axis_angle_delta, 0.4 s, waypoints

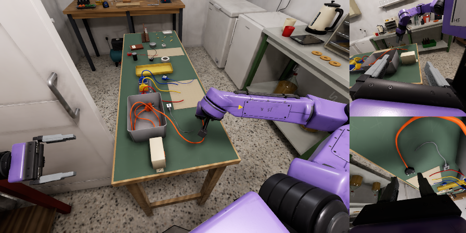R 443 -357 108, 44 -29 -85, 63 78 6, 51. L 447 127 190, -19 -97 -17, -89 24 -40, 94. Base. Camera 120 -37 591, 59 -31 -74, -47 -88 0

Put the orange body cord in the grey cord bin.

right position: -0.2 -0.6 -1.6; rotation: -0.58 0.37 0.73 4.9
left position: 0.0 0.0 0.0
base: 0.0 0.0 0.0
